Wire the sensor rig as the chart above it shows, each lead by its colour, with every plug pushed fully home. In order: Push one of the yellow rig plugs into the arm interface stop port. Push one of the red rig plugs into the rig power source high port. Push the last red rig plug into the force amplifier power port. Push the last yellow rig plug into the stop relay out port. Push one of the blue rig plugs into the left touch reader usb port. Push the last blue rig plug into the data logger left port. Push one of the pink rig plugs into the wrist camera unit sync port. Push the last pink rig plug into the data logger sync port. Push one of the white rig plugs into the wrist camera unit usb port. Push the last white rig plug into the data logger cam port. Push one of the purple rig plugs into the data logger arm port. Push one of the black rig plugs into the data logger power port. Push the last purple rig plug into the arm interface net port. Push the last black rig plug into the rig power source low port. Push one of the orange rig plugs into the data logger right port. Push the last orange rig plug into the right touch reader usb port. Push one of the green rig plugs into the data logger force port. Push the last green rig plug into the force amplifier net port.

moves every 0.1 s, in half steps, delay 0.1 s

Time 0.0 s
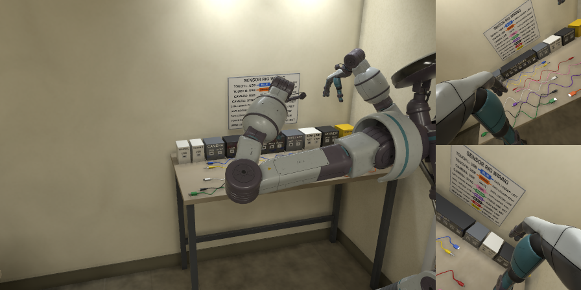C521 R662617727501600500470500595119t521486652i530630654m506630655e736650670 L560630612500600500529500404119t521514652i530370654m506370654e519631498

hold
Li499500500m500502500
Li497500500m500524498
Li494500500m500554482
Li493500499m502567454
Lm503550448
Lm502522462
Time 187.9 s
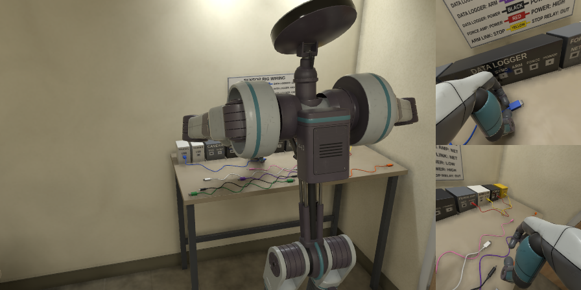C521 R605679654487597522586500551011t524536633i526580635m508554593e700610614 L560708712524597510537500407001t524458633i527429636m508446593e476621606

Lt501497498i501504498m500500498
Lt501494498i501506497m500501496
hold
L500496500m500500496
L498484499500498500500t500496499i500504499m500500496
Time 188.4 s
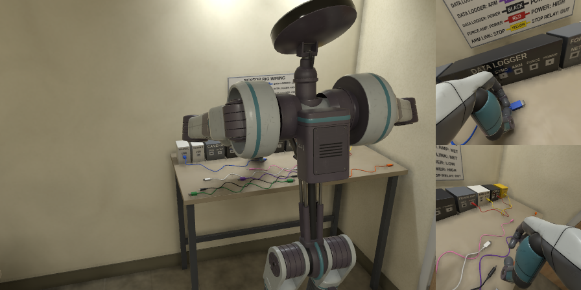C521 R605679654487597522586500551011t524536633i526580635m508554593e700610614 L560708712524597510537500407000t525454632i528434634m508446590e476621606

L496468499500494500500t501495498i501505498m500500496
L491462495500484500500m500500496
L487464491500474500500t501494497i501506497m500500496
L485468487500466500500m500500496e499490504
L483468486500462500500t500493497m500500496e505488507
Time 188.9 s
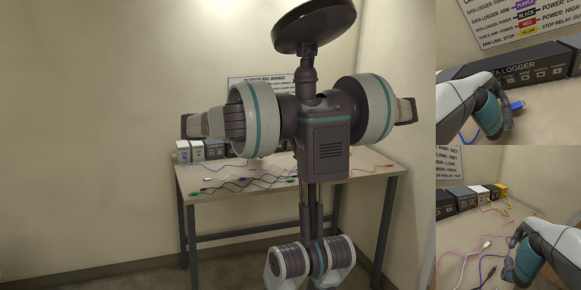C521 R605679654487597522586500551011t524536633i526580635m508554593e700610614 L558700711523596513549500413000t524454633i528434635m509446583e474619606

L482468487499462502500
L482470487499462502500i502507497m500499498
L482474490499460502500t501492497m500498498
L482480490499460502500
L480484493499460502500e525500511
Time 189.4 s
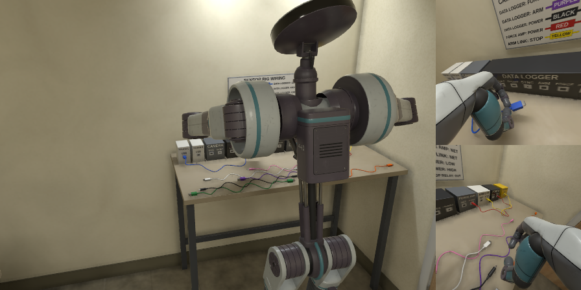C521 R605679654487597522586500551011t524536633i526580635m508554593e700610614 L552692708517596520576500435000t524454633i529434636m509444579e475618607

L480492493499460502500e528500511
L481498494499460502500e531506510
L482506493499460502500i500508495e533512507
L481512491499460502500e536516507
L481512494500460503500e537516506
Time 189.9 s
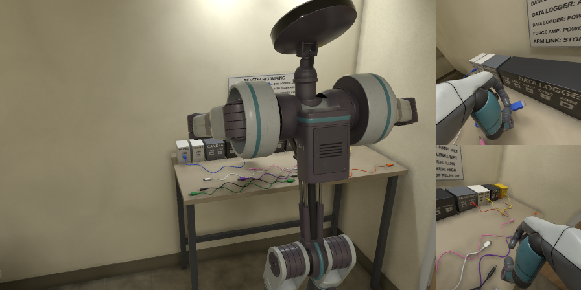C521 R605679654487597522586500551011t524536633i526580635m508554593e700610614 L547691707510596524594499465000t524453633i528434636m509444578e481620609

L480508496500460503500e537514506
L481506497499460502500e539512507
L480502499500460500500e536510507
L480502499500460500500e536508507
L480502499499464502500
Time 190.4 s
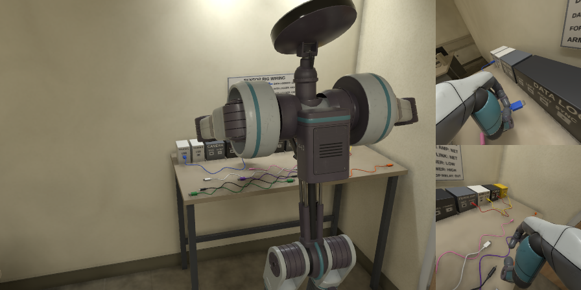C521 R605679654487597522586500551011t524536633i526580635m508554593e700610614 L541693706501596526600499500000t524453633i528434636m509444578e490623610

L484498500499470502500
L489498501499478502500
L492500501499484502500
L496500499500490500500
hold
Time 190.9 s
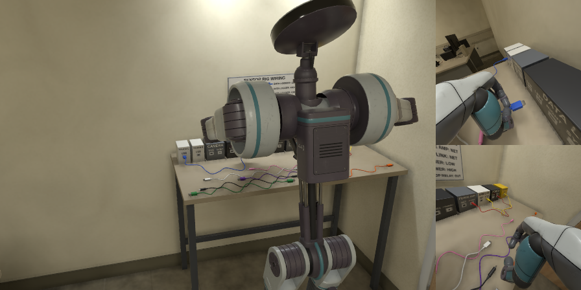C521 R605679654487597522586500551011t524536633i526580635m508554593e700610614 L537692706494597525598500522000t524453633i528434636m509444578e497624612

hold
hold
hold
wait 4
L497508516499500504500
L494520529499500507500
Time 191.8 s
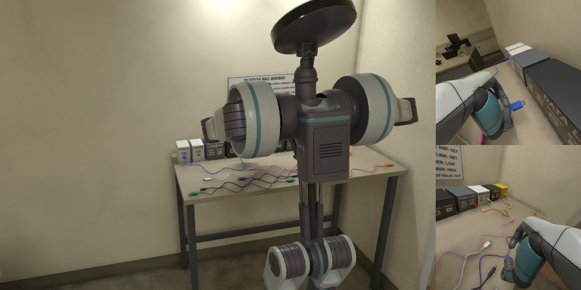C521 R605679654487597522586500551011t524536633i526580635m508554593e700610614 L537693706494597525597500522000t524453633i528434636m509444578e497624612

L494526534498500509500
L494524534498500509500
L495514530
L495506522
L495500512
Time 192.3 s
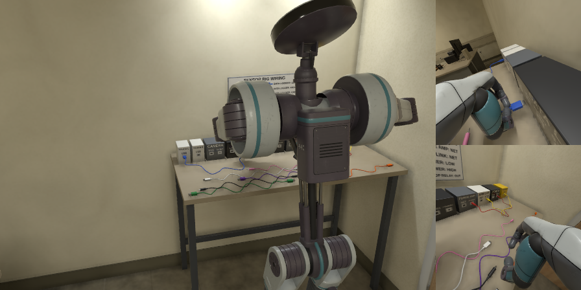C521 R605679655487597522586500551011t524536633i526580635m508554593e700610614 L535698714489597523597506522000t524453633i528434636m509444578e509624614

L499498504502500501500
hold
hold
hold
hold
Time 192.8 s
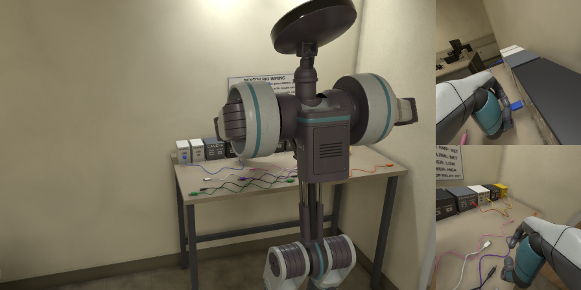C521 R605679654487597522586500551011t524536633i526580635m508554593e700610614 L535698715488596523597507522000t524453633i528434636m509444578e511624614

L499502502
L500502503
L500502506
L500500506
L499498507
L498498506
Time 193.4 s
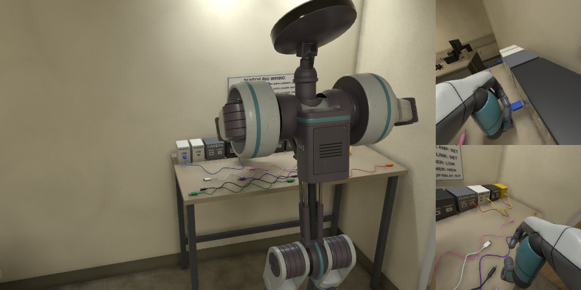C521 R605679654487597522586500551011t524536633i526580635m508554593e700610614 L535698716488596523597507523000t524453633i528434636m509444578e512623614

L498500506
hold
L500500503
hold
Lt503493497
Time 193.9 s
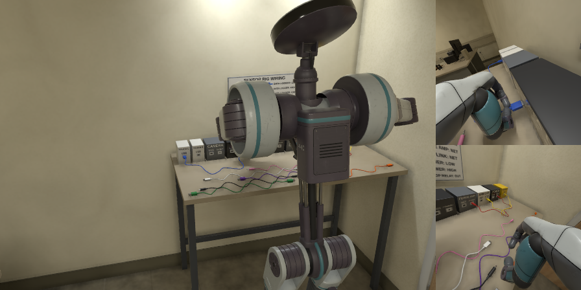C521 R605679654487597522586500551011t524536633i526580635m508554593e700610614 L535698717488596523597507523000t523453633i528434636m509444578e513623614

hold
hold
hold
L502500504
L502498504
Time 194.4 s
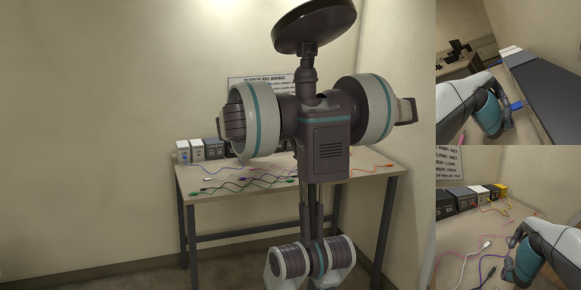C521 R605679654487597522586500551011t524536633i526580635m508554593e700610614 L535698717488596523597507523000t524454633i528434636m509444578e513623614

L502498507
L499498510
L500498513
L498500514t501492496
L498500514
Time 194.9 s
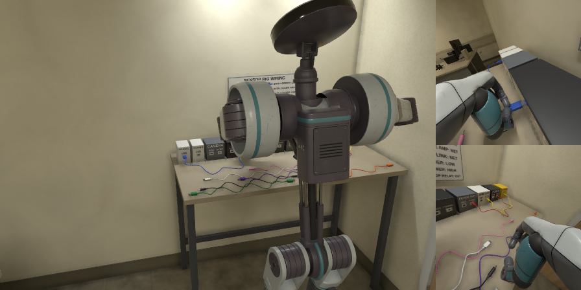C521 R605678654487596523586500551011t524536633i526580635m508554593e700610614 L535698718488596523597507523000t524453633i528434636m509444578e514623614

L497502516
hold
hold
hold
hold
Rt500501500i500498500 L500502506t501494497i501507496
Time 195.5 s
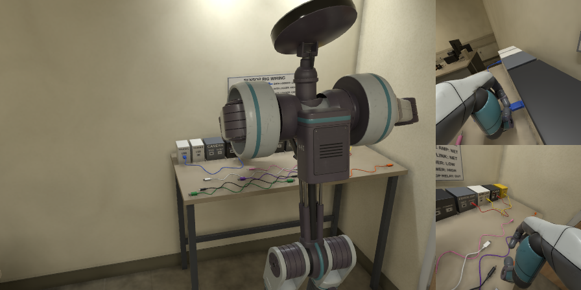C521 R605678654487596523586500551011t524536633i526580635m508554593e700610614 L535698719488596524597507523000t524453633i527434636m509444578e516622615

Rt500501499i500498499 L500502503t500498499i500502499
Rt501504498i501496498m500500497 L500502500t500501500i500499500
Rt500499500i500499500m501500500 L501502498
Rt500502500i500498500m500500499 Lt500502500i500499500
Rt500504499i500496499m500500497 L501500498t500502500i500498500
